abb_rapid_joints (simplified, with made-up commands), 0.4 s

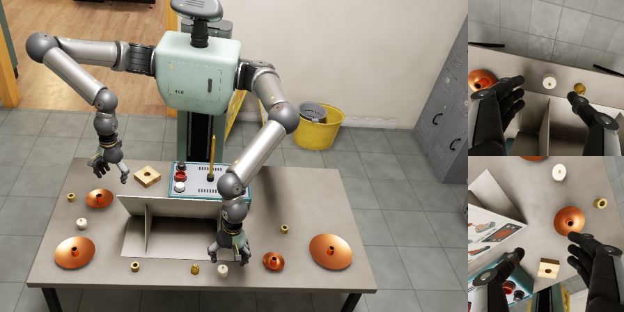R joints 121 47 -124 127 -69 11 -85, 427 -230 171, 0 1 -100, -33 -94 -1, 71, tips 0 -45 145, 23 43 146, 0 44 147, -23 43 146. L joints 103 21 -126 65 -66 24 -118, 655 227 110, -1 0 -100, 29 -96 0, 71, tips 0 45 145, 23 -43 147, 0 -44 147, -23 -43 147. Torso joints 688. Base. Camera 1478 243 1245, -76 -3 -65, -13 99 9
T_ROB_R: MoveAbsJ [121.3,46.7,-124.2,126.7,-68.8,11.0,-84.9], v10, fine, tool0;
T_ROB_R: g_MoveTo 71.3;
T_ROB_R: Set_thumb [0.0,-45.0,144.7];
T_ROB_R: Set_index [23.0,43.3,146.3];
T_ROB_R: Set_middle [0.0,44.0,146.7];
T_ROB_R: Set_ring [-23.0,43.4,146.3];
T_ROB_L: MoveAbsJ [102.6,20.5,-126.4,64.8,-65.8,24.1,-117.7], v10, fine, tool0;
T_ROB_L: g_MoveTo 71.1;
T_ROB_L: Set_thumb [0.0,44.9,145.0];
T_ROB_L: Set_index [23.0,-43.1,146.7];
T_ROB_L: Set_middle [0.0,-43.8,146.7];
T_ROB_L: Set_ring [-23.0,-43.2,146.6];
Set_torso [688.4];
Set_base [0.0,0.0,0.0];

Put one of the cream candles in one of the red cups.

T_ROB_R: g_MoveTo 71.8;
T_ROB_R: Set_thumb [0.0,-44.8,144.8];
T_ROB_R: Set_index [23.0,43.7,146.3];
T_ROB_R: Set_ring [-23.0,43.1,146.2];
T_ROB_L: MoveAbsJ [101.5,19.5,-126.7,65.8,-64.2,23.1,-122.4], v60, fine, tool0;
T_ROB_L: g_MoveTo 71.2;
T_ROB_L: Set_thumb [0.0,45.3,145.0];
T_ROB_L: Set_index [23.0,-43.5,146.7];
T_ROB_L: Set_middle [0.0,-43.5,146.7];
T_ROB_L: Set_ring [-23.0,-43.7,146.6];
Set_base [-0.1,0.1,0.0];
